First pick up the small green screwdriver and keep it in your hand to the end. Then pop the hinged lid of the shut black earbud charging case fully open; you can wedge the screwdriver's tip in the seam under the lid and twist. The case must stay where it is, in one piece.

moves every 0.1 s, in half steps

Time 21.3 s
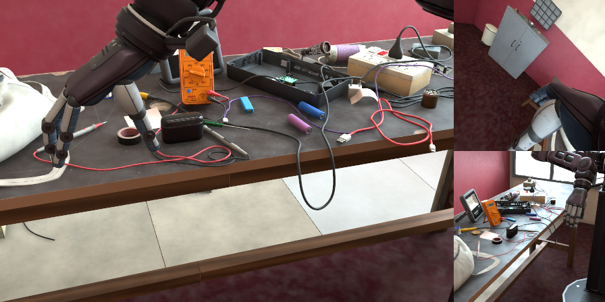C531 R471570362500600500404500471081t513490603i518589604m503590605r489590602l476588586e506518436

R503498500
Rm500499500
Ri498500500m500484499r500491501l500498501
R501500498i496500500m500463488r500464495l502480506
Ri496500500m501453468r502447473l505455497
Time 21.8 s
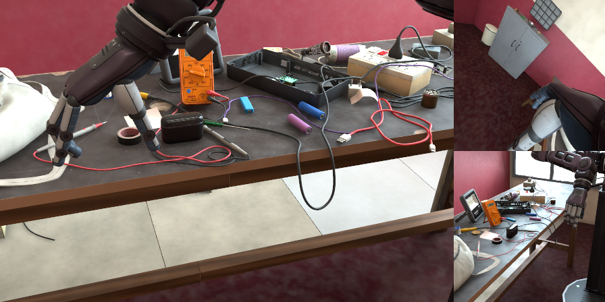C531 R471570362500600500404500471073t513490603i515589604m503561599r489564601l478575591e506518436

Ri497500500m502465463r502458456l506449473
Rm501485474l503469461
Rl502491469
Rm500499495l500500489
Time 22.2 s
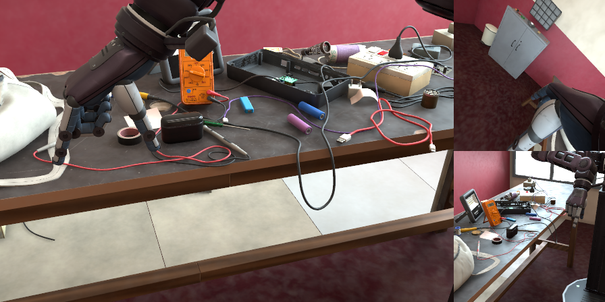C531 R471570362500600500404500471061t513489603i513589604m505537566r491534559l482533553e506518436

Rt500501500i500499500m500500496r500500496l501500495
Rt500508501i500491500
Rt500512496i500486493l500500498
Rt500514490i500485487
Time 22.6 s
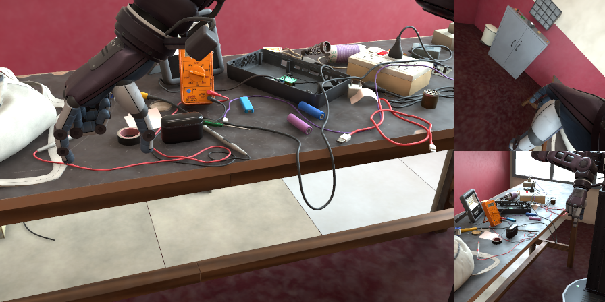C531 R471570362500600500404500471044t513500602i513575601m505537563r491533556l482533550e506519436

Rt500512487i500489488
Rt500511490i500490494
Rt501511495i501490498
Rt501510498i501489500
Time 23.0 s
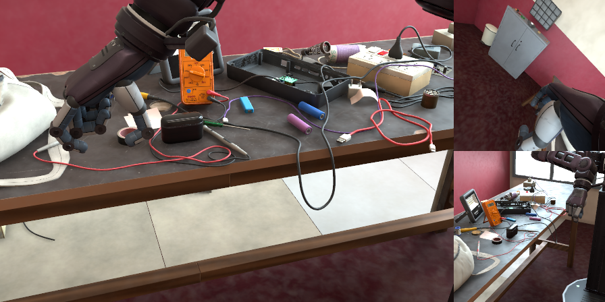C531 R471570362500600500404500471022t514514591i514562591m505537563r491534556l482532550e506519436

Rt501510500i501495500
Rt500504500i500499500
Rt500502499i501495498m500500499r500500498l501500499
Rt500499500i500498500m501500500r500500499l501500500
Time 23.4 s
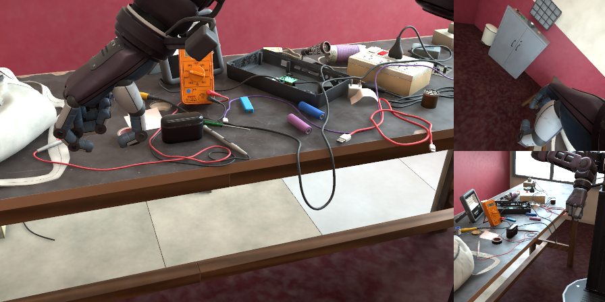C531 R471570362500600500404500471013t514521590i515556591m505536562r491533555l482533550e506519436

Rt500502500
Rt501507498i501493498m500500499r500500499l500501500
Rt500501500i500499500m499500500r500500501
Ri500502500
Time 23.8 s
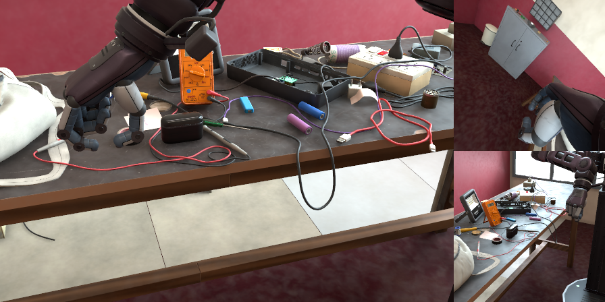C531 R471570362500600500404500471008t514524590i515553591m505536562r491533555l482533549e506519436

Rt500498501i499504501m500500501r500500501l500500501
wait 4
R504498498
R505498496
hold
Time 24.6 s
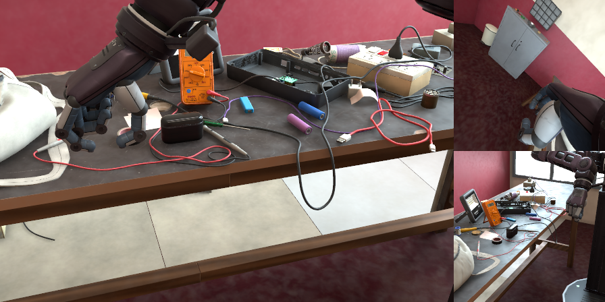C531 R471570362500600500404500471011t514523591i514556591m505536562r491533556l482533550e506518436

hold
R503498507
R506502546493506503500e519490548
R508504587484514506500e540496595
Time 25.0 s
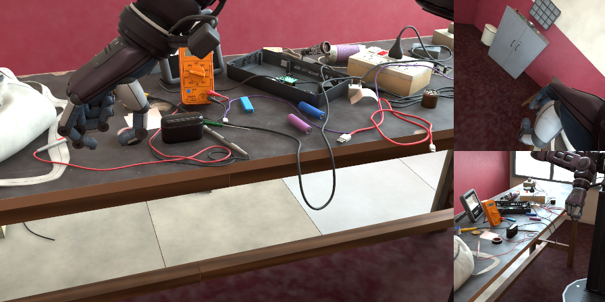C531 R472570365500600498404499472011t514523591i514556591m505536562r491533556l482533550e507518440

R512506610481520506500
R515510609482520504500
R516512608483522503500
R516514608484526501500
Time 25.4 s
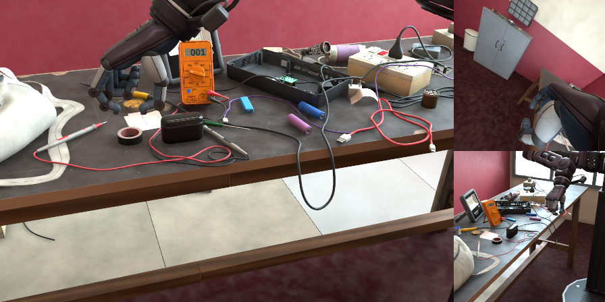C531 R474572389494599484401492488011t514523591i514556591m505536562r491533556l482533550e520523464

R516514605486528499500
R517516603487530498500
R519518603488532496500
R519520600490534497500
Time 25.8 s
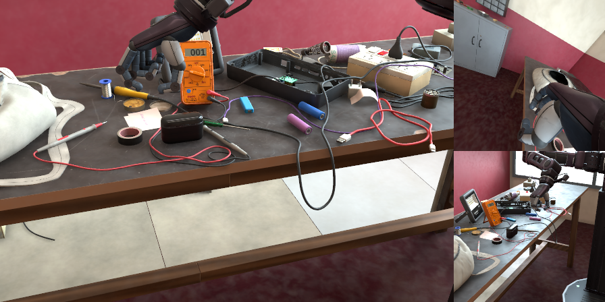C531 R477575412491596475401494511011t514523591i514556591m505536562r491533556l482533550e537532480

R519522593491536496500
R521522584492536494500
R521522577493538493500
R519522573494538491500
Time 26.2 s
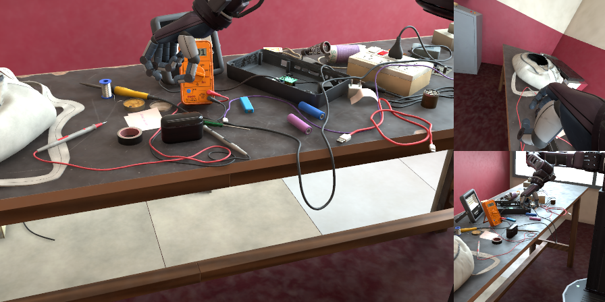C531 R481580431487595471407499537011t514523591i514556591m505536562r491533556l482533550e552537487

R518522567496538492500
R520522561497538493500
R520522554499536492500
R520522551500536490500
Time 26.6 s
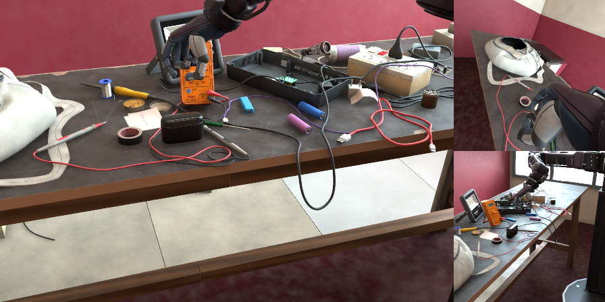C531 R485585445485595472421505561011t514523591i514556591m505536562r491533556l482533550e560539489

R519524548501538491500
R519524546501538491500
R520522541501536491500
R521522540503536492500e502488501
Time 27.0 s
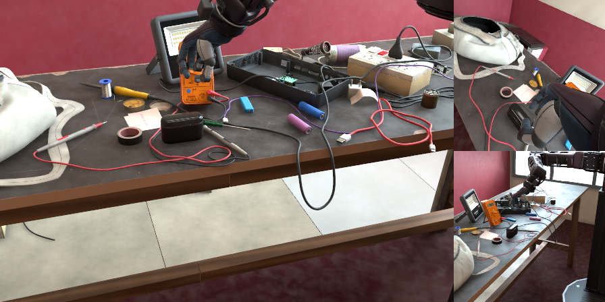C531 R489590455484596477442510581011t514523591i514556591m505536562r491533556l482533550e562539490

R518520533502534494500
R516518526504532495500e490476500
R514516522504528495500
R513516519505526494500e479464495
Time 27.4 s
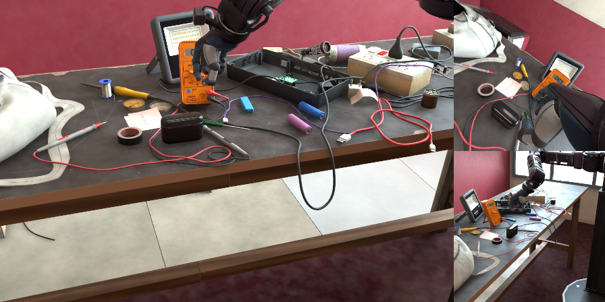C531 R493594462483597482463510592011t514523591i514556591m505536562r491533556l482533550e561534490

R514516518504526495500
R516518519504528495500e477468491
R516516519505528496500e469456485
R514518518506528495500e465458484
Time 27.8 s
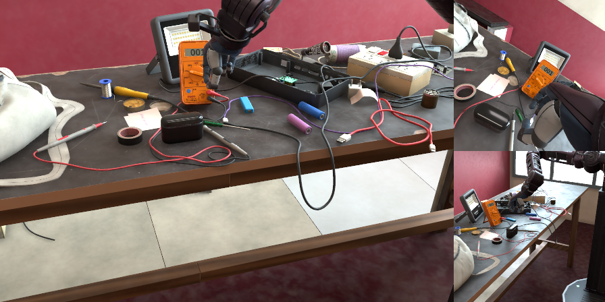C531 R496598467483598488482509598011t514523591i514556591m505536562r491533556l482533550e556527488

R517520517506532495500e458464480
R519522518508536496500e458472480
R519524518508538496500e458478480
R520522517508536496500e458484477
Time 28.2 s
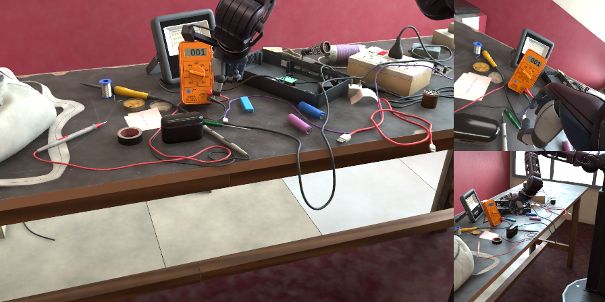C531 R499603471484599497508504600011t514523591i514556591m505536562r491533556l482533550e547520483

R513514509506522499500e475492487
R506504502503508500500e491498496
hold
hold
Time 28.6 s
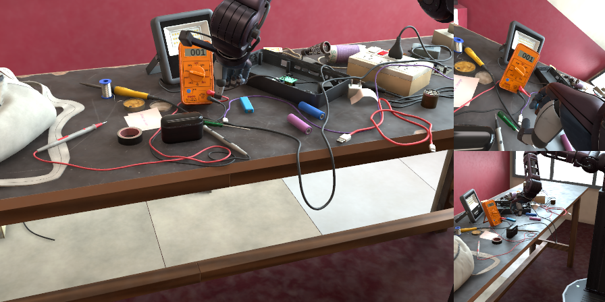C531 R501605473484599502518501598011t514523591i514556591m505536562r491533556l482533550e544519482

R501530496t500503500i500497500e486516495
R501558496t501506498i501495498m500500499r500500499l500500499e471530489
R501564496t500503500i500497500m500501500l500499500e467528488
R500552497t500506497i501494497m500500499l500500499e464518481
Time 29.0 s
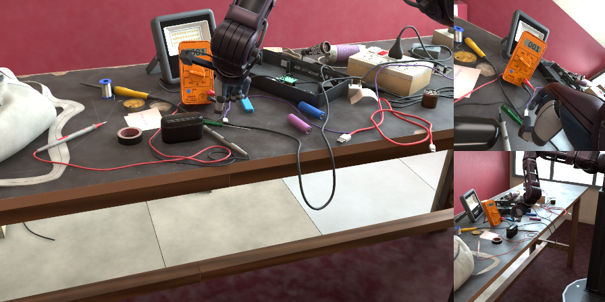C531 R501614473485599502518501598005t515527590i515553590m505536562r491533555l482533550e539524480

R501540498t500499501i500500501m500500501l501500500e470510483
R501530498t500503499i501495499m500500499l501500499e475506484
R501520498t500497502i500502502m500500501r500500501l500500501e479502485
R502516497e484500488
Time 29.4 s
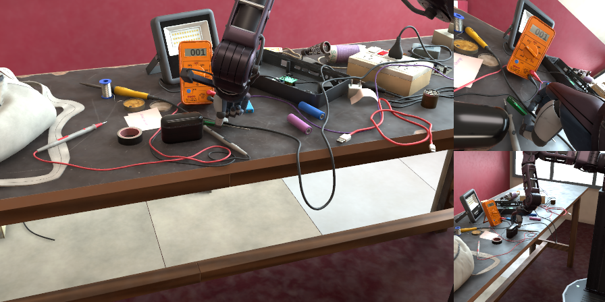C531 R501621472484599502518501598002t515529589i516550590m505537562r492533555l482533550e532525476

R501510496i499504501e485496489
R499506494i499503501e482494484
R499504492
R500506490i499502502
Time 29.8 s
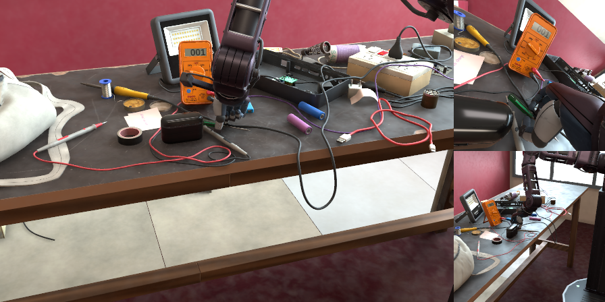C531 R501623472484599502518501598007t515526591i515554591m505536563r492533556l482533550e529524473

R499508492
hold
R499510494i500498502
hold
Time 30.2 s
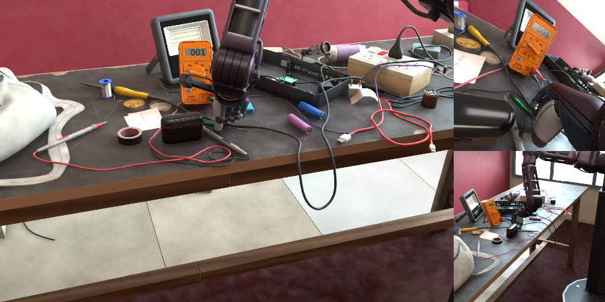C531 R501623471484599503518500598008t515526591i515555591m505536563r492533556l482533550e528524472

Ri500497502
hold
R499508494i500496503
R499504494
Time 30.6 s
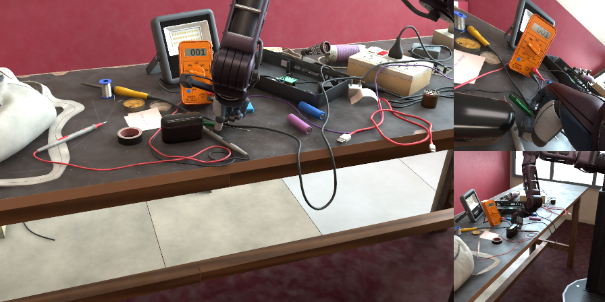C531 R501622471484599503518500598007t515526591i515555592m505536563r492533556l482533550e528524472

R499500494
R499502492i500496501
R497506490i500495500
R499510492i500495499
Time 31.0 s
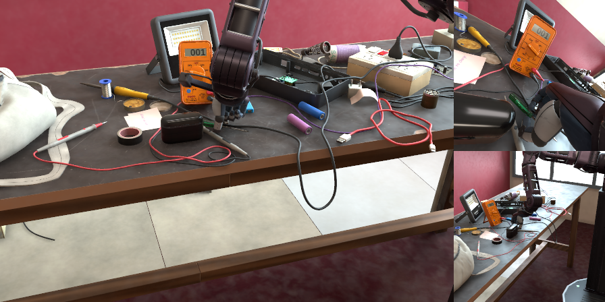C531 R500622471484599503518500598007t515526591i514555594m505536563r492533556l482533550e528524472

R499512492i501494499
Ri501494498
Ri501493498
hold
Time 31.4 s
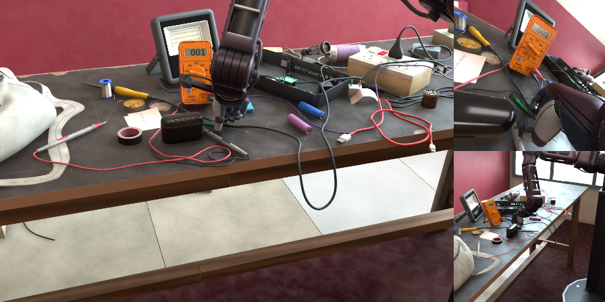C531 R500622470484599503518500598007t515526591i515554592m505536563r492533556l482533550e528524472

hold
R499508494
Ri501494500
R499506494i500494500
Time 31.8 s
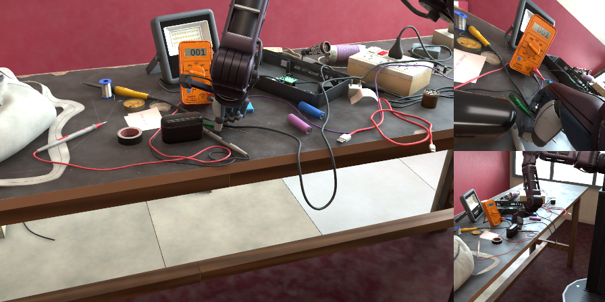C531 R500622471484599503518500598006t515526591i515553591m505536563r492533556l482533550e528524472

R500498493e500494500
R500492493497502500500e493486490
R497494493498512499500e486484485
R499496494500518500500i500499500
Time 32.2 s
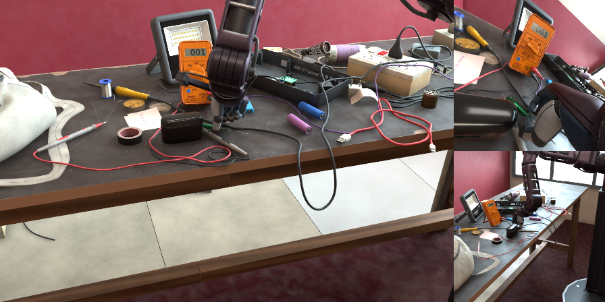C531 R500622469485599502524502597004t515526591i515548592m505536563r492533556l482533550e526522470

R500502497i500502500
R501506498i500504500
R501508498
R501508498
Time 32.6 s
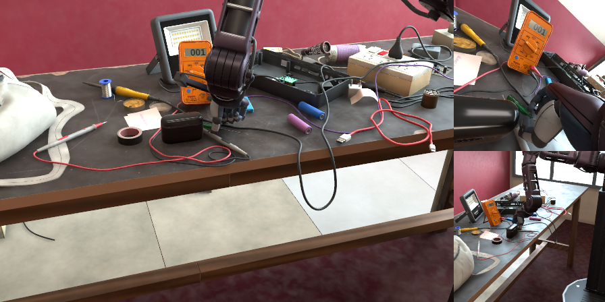C531 R500622469484599503526502596006t515526591i515552592m505536563r492533556l482533550e525522469

R500508500t499500500i499502500
hold
hold
R502508501
hold
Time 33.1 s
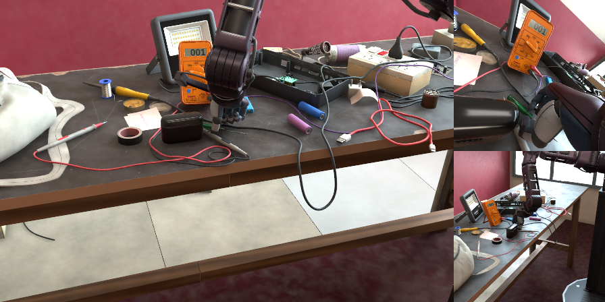C531 R500622469484599502526503596006t515526590i515553592m505536563r492533556l482533550e526522470

R502504501
R504492501
R506484505t499500500
R506488512
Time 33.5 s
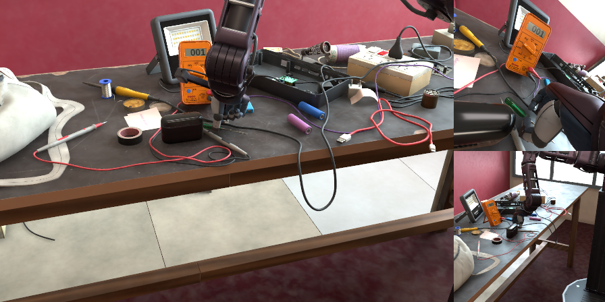C531 R501620470484599502526502596007t514526590i515553592m505536563r492533556l482533550e527521470

R507498515
R504506508
R508508499
R524504488
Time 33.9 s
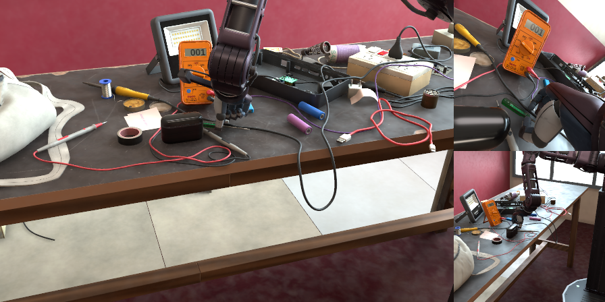C531 R502622471485599503526501597007t514526590i515553592m505536563r492533556l482533550e528522471

R540500479
R548498478e505496504
R541498478e493490493
R524498480e485488484
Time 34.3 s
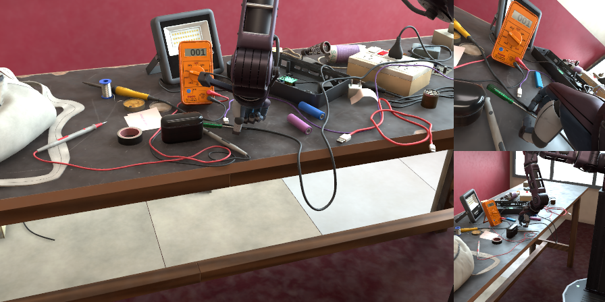C531 R511621467484599503526502597007t514526590i515553592m505536563r492533556l482533550e528521471

R507498483e483492483
R500500483e487496488
R497504483
R498508486
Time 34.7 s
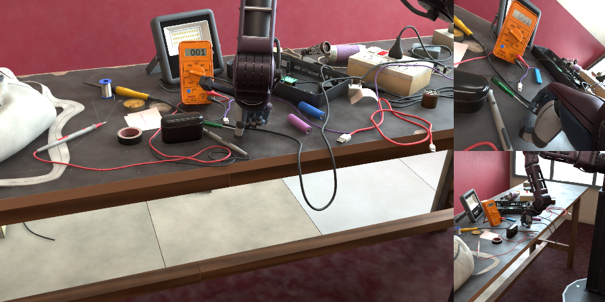C531 R511622464484599503526501596007t514526590i515553592m505536563r492533556l482533550e525521468

R498510489
R499508492
R500508497
R500508500i500501502
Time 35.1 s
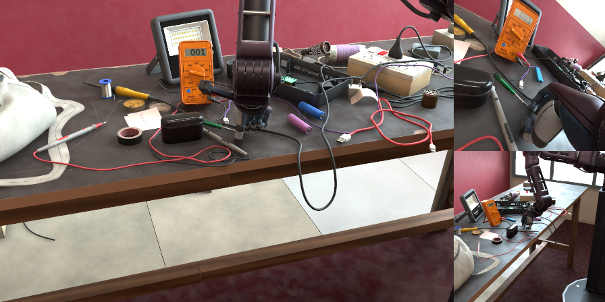C531 R511623463484599503526501596006t514526590i515552589m505536563r492533556l482533550e523522467

hold
Ri499502503
Ri499502504
R498500499i499503504
R498488499i499503505
R493480507501498498500i499503504
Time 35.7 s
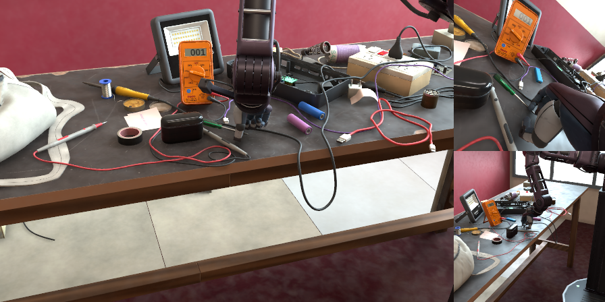C531 R511622463484599503526501597006t514526590i515553593m505536563r492533556l482533550e524521467

R478484524510494497500i500501501
R462492532515490496500i500499498
R453500530515488496500
R459504522511490498500i500499498
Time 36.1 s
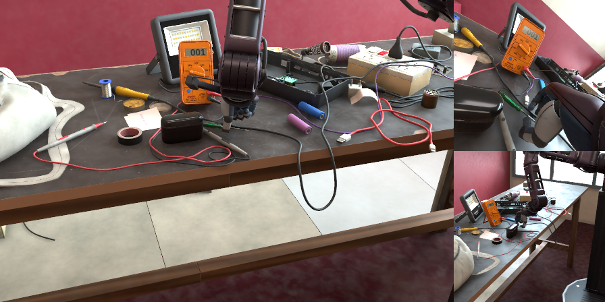C531 R503620469487599510520492598007t514526590i515553592m505536563r492533556l482533550e522520465

R479506512507496500500
R495508504
R501508498
R501506496
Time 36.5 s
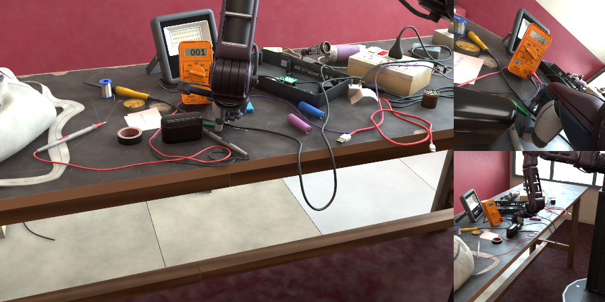C531 R501622471487598513518489598006t514526590i515553592m505536563r492533556l482533550e520521463

R499502494500502500500
R499500492497504500500
R499500492492504501500
R500500493488504503500t501500500
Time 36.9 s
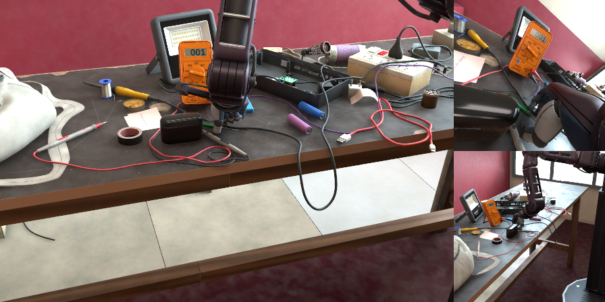C531 R500622470486598511520492598006t514526590i515553592m505536563r492533556l482533550e520522463

R501504496485502504500
R501504498486500502500
R501504498492500501500
hold
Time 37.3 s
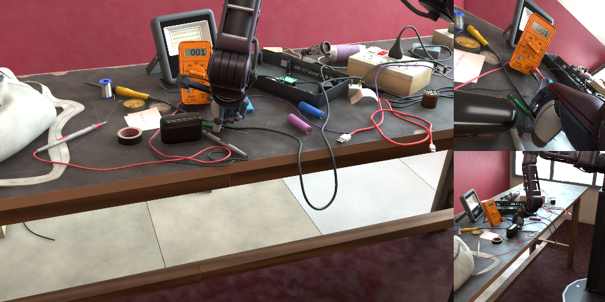C531 R500623469485599503521501598006t515526590i515553591m505536563r492533556l482533550e524521467

hold
R501502498t499497500i499502501
R502500501t499494501i499506502
R504500505t499495500i499507502
